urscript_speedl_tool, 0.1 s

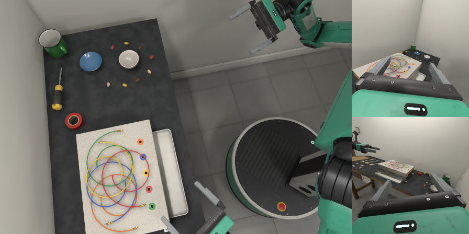R 204 672 496, -83 7 -55, -54 -34 77, 110. L 16 691 7, -70 7 71, 71 3 70, 109. Camera 1746, 0 95 32, 100 0 0

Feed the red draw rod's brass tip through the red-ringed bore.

speedl(in_tool([0.000, 0.000, -0.003, 0.00, 0.00, 0.00]), a=5) # right
rq_move(0) # right
speedl(in_tool([-0.013, -0.061, 0.086, -0.26, -0.18, 0.07]), a=5) # left
rq_move(59) # left
